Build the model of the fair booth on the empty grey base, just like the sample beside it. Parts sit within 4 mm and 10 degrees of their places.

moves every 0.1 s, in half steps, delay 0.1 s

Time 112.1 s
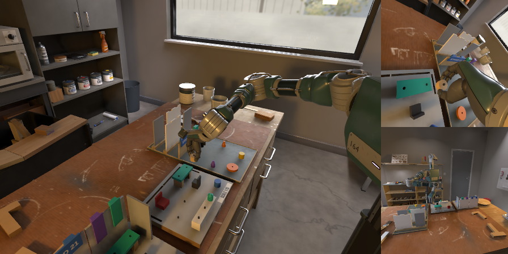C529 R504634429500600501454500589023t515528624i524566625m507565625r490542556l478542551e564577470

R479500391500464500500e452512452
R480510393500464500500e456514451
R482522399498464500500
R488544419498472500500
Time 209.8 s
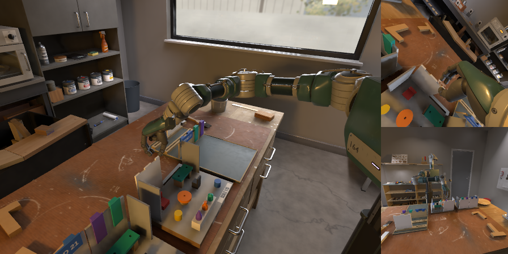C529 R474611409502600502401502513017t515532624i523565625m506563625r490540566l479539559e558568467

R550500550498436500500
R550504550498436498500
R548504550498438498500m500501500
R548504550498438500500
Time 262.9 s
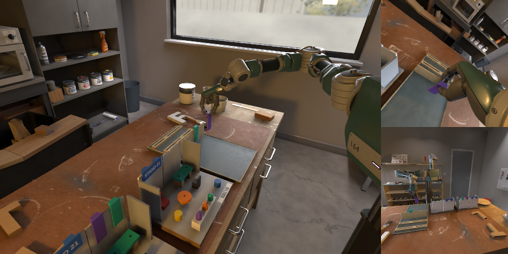C529 R521606475497600494412500548011t515534624i524560625m506560625r490542556l478541551e623551491

R486452403494498500500
R470462402494498502500
R451476408
R437486413496500500500
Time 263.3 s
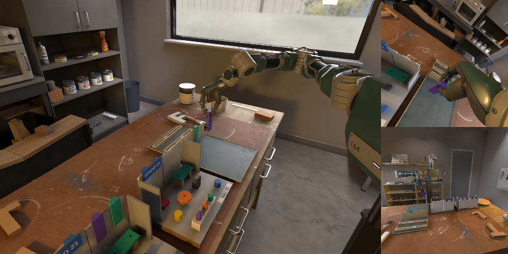C529 R518596455495599489412501548011t515534624i524560625m507560625r490542556l478541551e613553491

R427494417494500500500
R425496420494500502500e393508472
R424500424496500502500e401508466
R426506426496500502500e407510461
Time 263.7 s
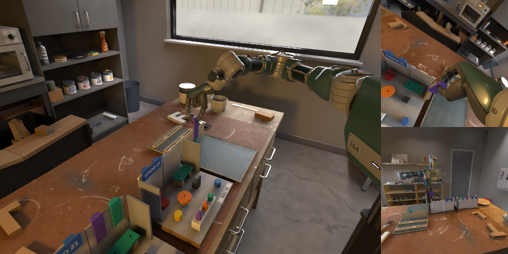C529 R500594435495599485412502547011t515534624i524560625m507560625r490542556l478541551e583557485

R429532433496500502500
R432550447
R447570468498498502500
R467582487
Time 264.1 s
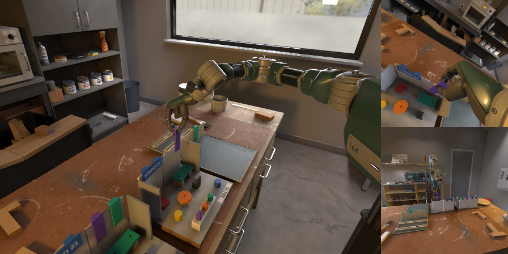C529 R484602422494598483412503547011t515534624i524560625m507560625r490542556l478541551e568562476

R484568499498500502500
R492546503
R498522502
R502506500
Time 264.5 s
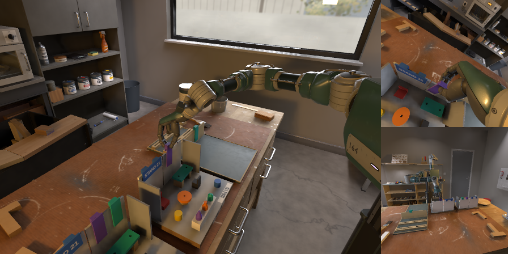C529 R480614422494598482412503547011t515534624i524560625m507560625r490542556l478541551e567566475

hold
hold
hold
R500500500500502502500
R498502502
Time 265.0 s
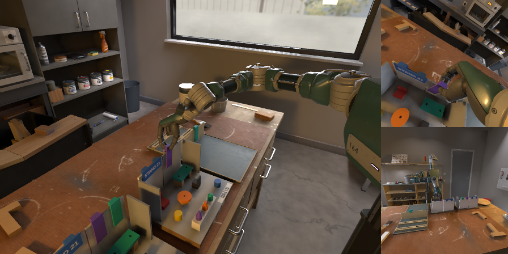C529 R480615422493598482412503547011t515534624i524560625m507560625r490542556l478541551e567567475

R496504502498504504500
R496506502
R498508500
R500508500
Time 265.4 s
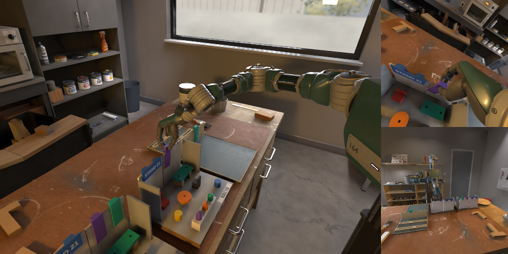C529 R479617423491598482413501549011t515534624i524560625m507560625r490542556l478541551e568567475

R502508500
R504506502
R506502504
R506500504502500498500t501511497i499493497r500501500
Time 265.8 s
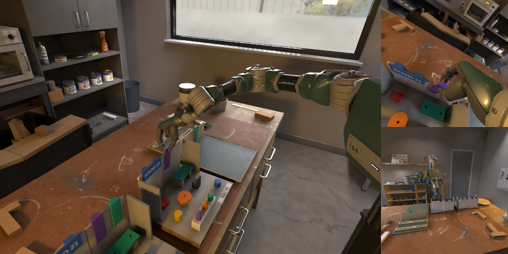C529 R479618424491598482413501549011t515534624i524560625m507560625r490542556l478541551e568568476

R504500500506500498500
R502502494514498497500
R501504492520498496500
R501504490522500496500
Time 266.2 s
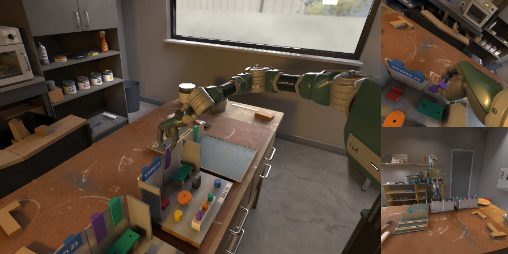C529 R479619424494599490412499548011t515533624i524559625m506559625r490543556l478541551e566568474

R503502492520502496500
R504502494512502499500
hold
hold
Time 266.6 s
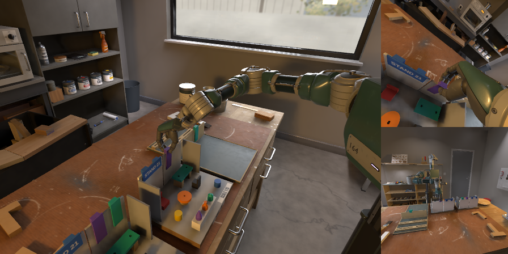C529 R479620423495600499413496549011t515533624i524559625m506559625r490543556l478541551e562568471

hold
R502500498
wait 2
Rt499496500i500503500m500503500
Rt499494500
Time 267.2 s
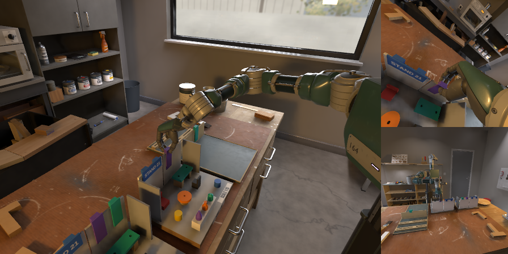C529 R480620423495600499413496549012t515533624i524559625m507560625r490543556l478541551e562568471

Ri499503500m501503500
Ri500503500m500502500
Rt500501500i499503500m499501500
Rt500502500i499501500m499500500
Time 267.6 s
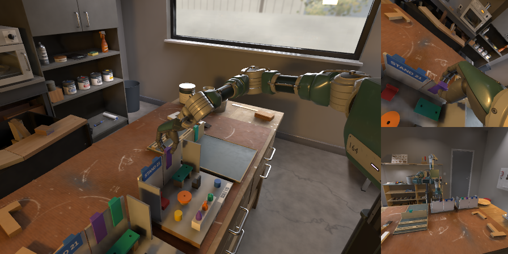C529 R480620424495600499413496549020t514528624i523564625m506563625r490543556l478541551e562568471

Rm499499500
Ri498499500m499499500
Rt500501500
Rm499500500
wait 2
Rt501494500i503506500m502508500r500497510l501498508
hold
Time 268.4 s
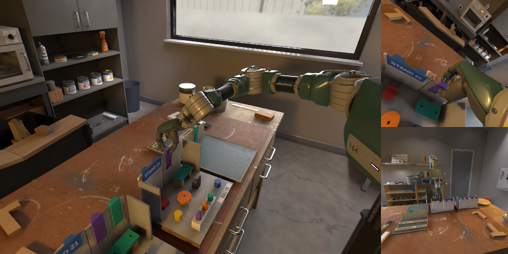C529 R480620424495600499413496549018t514530624i521563625m505562625r490543557l478541552e562568471

hold
Rl500500502
hold
hold
hold
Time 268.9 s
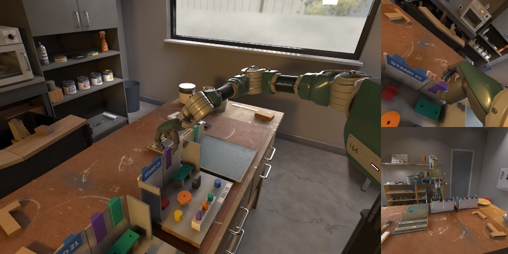C529 R480620423495600499413496549030t515524624i524569625m507570625r490540566l479539559e562568471

hold
R502488498e500490500
R502468498e498482500
R507456511
R517456537502500498500
R527470566
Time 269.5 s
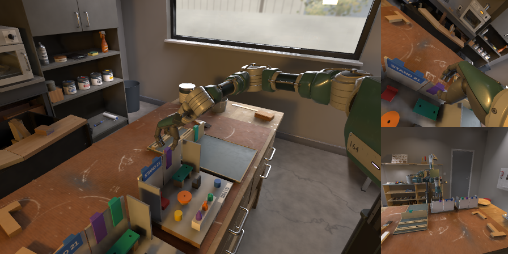C529 R480615424495600499413496549030t515524624i524569625m507570625r490540566l479539559e563565472

R535500588
R540522597500500498500
R540528597
R538526597500500498500
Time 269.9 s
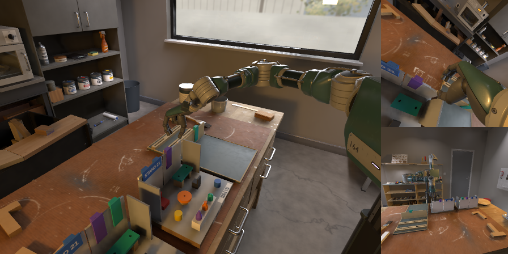C529 R486613442496600500413497549030t515524624i524569625m507570625r490540566l479539559e576563481

R540528597
R540528597
R540528597500500498500
R540528599
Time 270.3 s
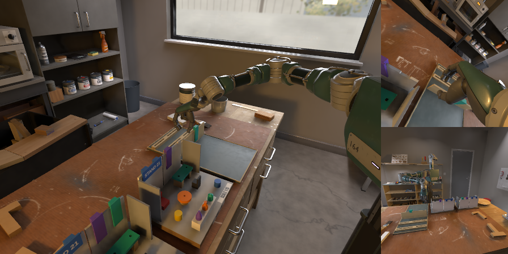C529 R495620466497600500413498549030t515524624i524569625m507570625r490540566l479539559e596560489

R540528599
R538528595
R535526590502500498500
R532522574
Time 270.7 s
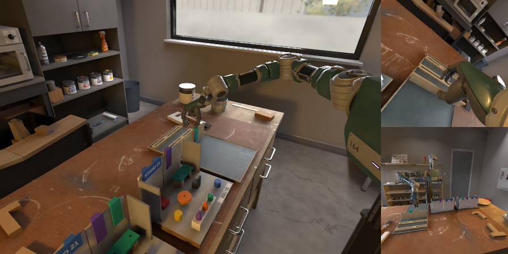C529 R504627488498600499413499548030t515524624i524569625m507570625r490540566l479539559e606558491

R524514552
R514506529500502500500
R507502511
hold
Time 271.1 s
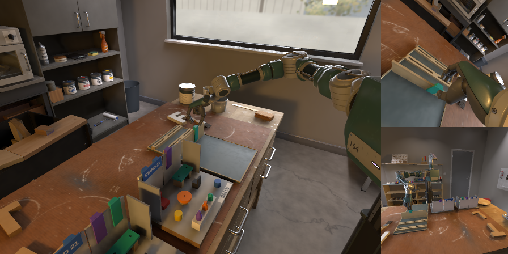C529 R507629498499600500413499549030t515524624i524569625m507570625r490540566l479539559e609556491

hold
hold
hold
R502512498
R502524498500498500500
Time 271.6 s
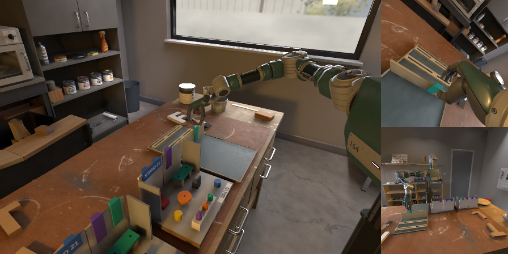C529 R508630498499600500413499549030t515524624i524569625m507570625r490540566l479539559e609556491

R502530498
R500526496
R502514496
hold
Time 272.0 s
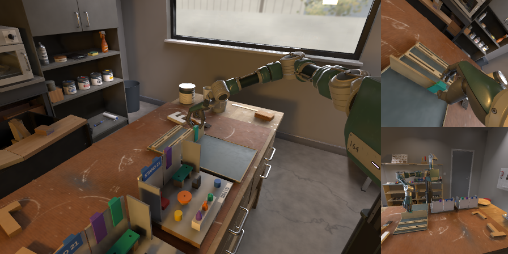C529 R507636498500600500412500548030t515524624i524569625m507570625r490540566l479539559e607558491

hold
R502498498
Rt500502500m500498500
Rt500508500i500494500m500492500
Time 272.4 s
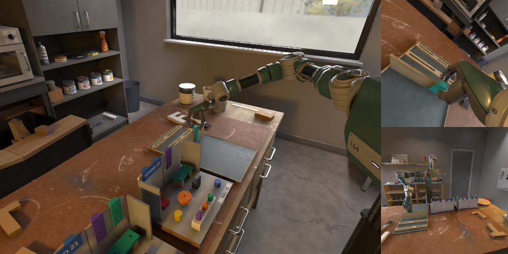C529 R507636498499600500412500548030t515525624i524569625m507569625r490540566l479539559e607558491

Rt500510500i500490500m500489500
Rt500504500m500495500
Rt500503500i500497500m500496500
Rt500501500i500501501m500499500
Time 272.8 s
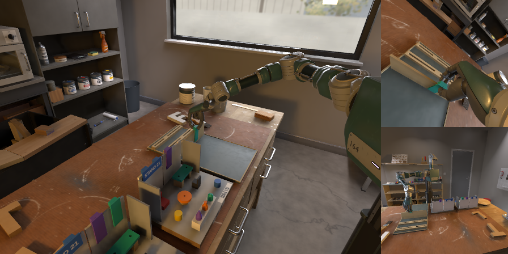C529 R507636498499600500412500548014t515532624i524561625m507561625r490540566l479539559e607558491

Rt500506499i499499500m499497499r500500499l500500499
Rt501511496i499496498m499495497r500500497l500500497
Rt501512496i499494498m499493497l501500497
Rt501512496i499493498m500492497r500500497
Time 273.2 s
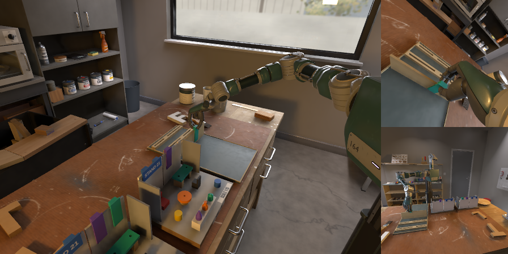C529 R507636498499600500412500548011t515534624i523561625m506560625r490540564l479539557e607558491

Rr500500497l501501498
Rl500500498
Ri499494498r500500497l500500498
R504496496r500500497l500500498
